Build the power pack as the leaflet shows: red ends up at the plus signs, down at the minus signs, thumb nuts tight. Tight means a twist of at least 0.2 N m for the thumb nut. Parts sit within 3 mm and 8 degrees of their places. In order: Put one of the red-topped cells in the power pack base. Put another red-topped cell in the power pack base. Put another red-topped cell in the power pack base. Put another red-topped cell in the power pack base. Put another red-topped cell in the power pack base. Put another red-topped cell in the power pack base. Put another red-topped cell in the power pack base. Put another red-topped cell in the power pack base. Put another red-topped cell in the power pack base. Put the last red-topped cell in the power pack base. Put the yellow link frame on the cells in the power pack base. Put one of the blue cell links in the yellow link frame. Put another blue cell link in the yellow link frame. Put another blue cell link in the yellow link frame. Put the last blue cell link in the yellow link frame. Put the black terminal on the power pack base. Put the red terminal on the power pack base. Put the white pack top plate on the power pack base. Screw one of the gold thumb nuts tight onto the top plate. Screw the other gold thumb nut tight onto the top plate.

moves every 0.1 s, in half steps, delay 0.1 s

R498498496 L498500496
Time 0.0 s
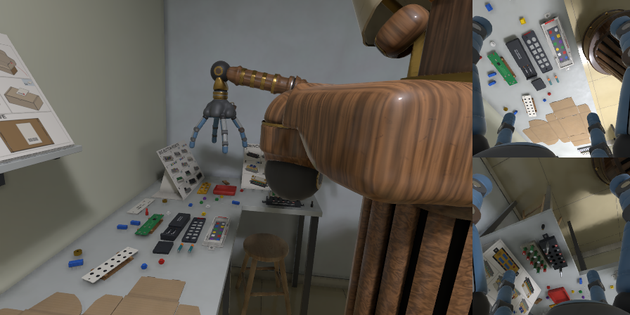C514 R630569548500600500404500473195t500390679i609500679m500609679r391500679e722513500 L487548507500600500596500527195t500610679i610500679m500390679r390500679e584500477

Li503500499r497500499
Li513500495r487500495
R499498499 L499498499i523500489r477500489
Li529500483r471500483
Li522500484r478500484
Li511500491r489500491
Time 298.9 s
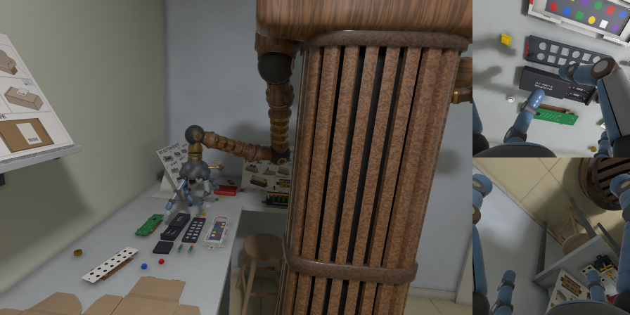C514 R690569557500600500400500508195t500390679i609500679m500609679r391500679e767479489 L460610504501600500582499442038t500528679i646500658m500471679r354500658e552565542

L413500444
L420500448501498501500e417522457
L429500454503496503500e426514465
L433500458502496504500e435510470
L435500459e438506473
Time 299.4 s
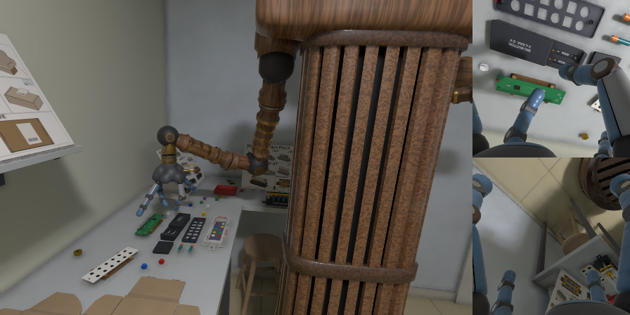C514 R690568556500600500400500508195t500390679i609500679m500609679r391500679e767479489 L438610489502600500583498445038t500528679i646500658m500471679r354500658e526574528

L435500459e440498480
L435500462500498503500e434486501
L433500460e422466529
L429498459500498506500e410452545
L423498457499496504500e401440545
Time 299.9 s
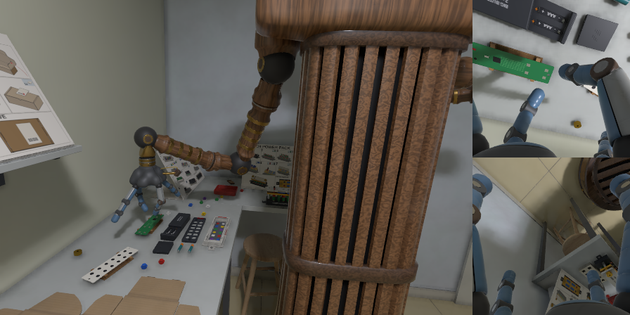C514 R690568556500600500400500508195t500390679i609500679m500609679r391500679e767479489 L421611478502600500584498446038t500529679i646500658m500471679r354500658e506571526

L414498449e387428537
L407498445499496504500e389432512
L405500440e403448482
L405502440497496503500e415460463
L407508442e421464452
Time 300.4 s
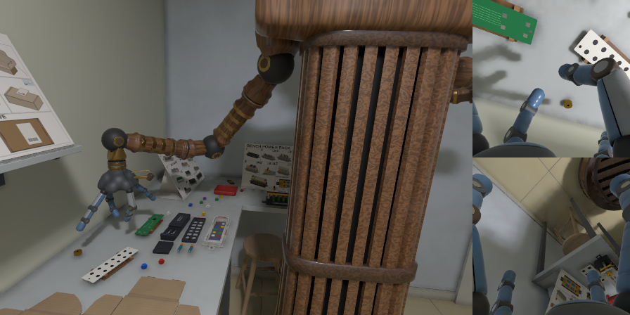C514 R689568557500600500400500508195t500390679i609500679m500609679r391500679e767479489 L399611463502600501586499448038t500528679i646500658m500471679r354500658e475555528

L408518446499498504500e428466448
L411534449497498506500e438468443
L423546454497496506500e455480440
L445554468e476498446
L465554482
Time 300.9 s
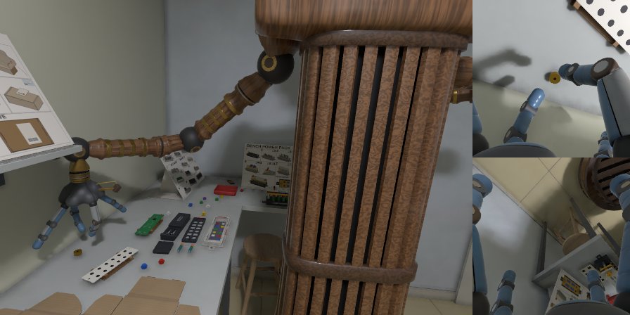C514 R689568557500600500400500508195t500390679i609500679m500609679r391500679e767479489 L376619448502600500587498451038t500528679i646500658m500471679r354500658e456546511

L483542492
L491526498
L496510502
hold
hold
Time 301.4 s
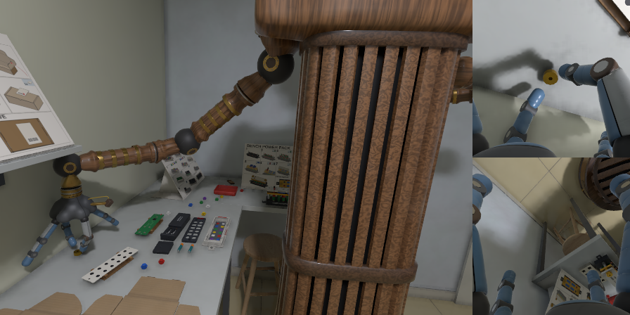C514 R689568557500600500400500508195t500390679i609500679m500609679r391500679e767479490 L371630445501600500587499451038t500528679i646500658m500471679r354500658e455547504

hold
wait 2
L503498500
L504498498
hold
hold
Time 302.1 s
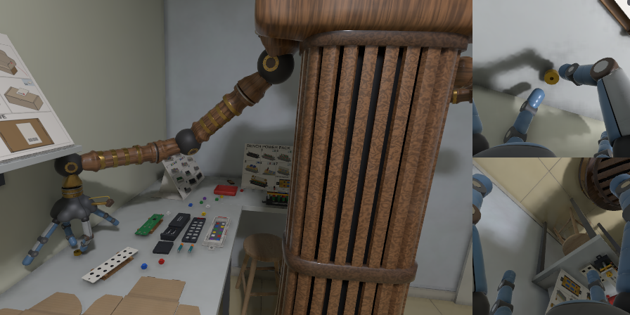C514 R689568557500600500400500508195t500390679i609500679m500609679r391500679e767479490 L371630445500600500587500451038t500528679i646500658m500471679r354500658e455547505

L497510497
L496522496
L497526497
L500520497
L501512499
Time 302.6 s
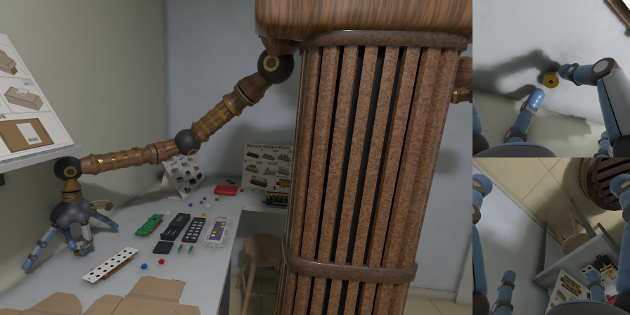C514 R689568557500600500400500508195t500390679i609500679m500609679r391500679e767479490 L371634445500600500587500451038t500528679i646500658m500471679r354500658e455547503

hold
hold
Lt500498500m500503500
Lt500492500m500509500
Lt500499500m500503499
